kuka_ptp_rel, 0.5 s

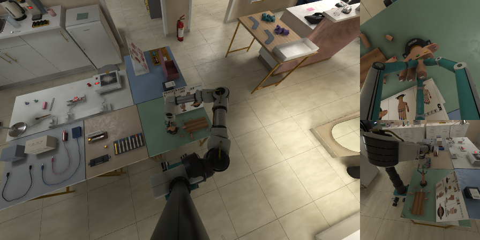R joints 90 36 -112 104 -97 67 -142, 447 -85 183, 3 3 -100, 86 51 4, 12, tips 0 -10 198, 12 7 199, -11 6 198. Torso joints 513. Base. Camera 31 -28 1234, 37 -13 -92, -34 -94 0

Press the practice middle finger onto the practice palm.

PTP_REL {A1 -0.02, A2 -0.01, A3 0.03, A4 0.28, A5 -0.21, A6 0.02, A7 0.35}
GRIP(0.2)
SET_thumb({thumb_x 0.0, thumb_y -11.1, thumb_z 3.5})
SET_index({index_x 14.0, index_y 8.7, index_z 6.2})
SET_middle({middle_x -14.2, middle_y 7.6, middle_z 6.6})
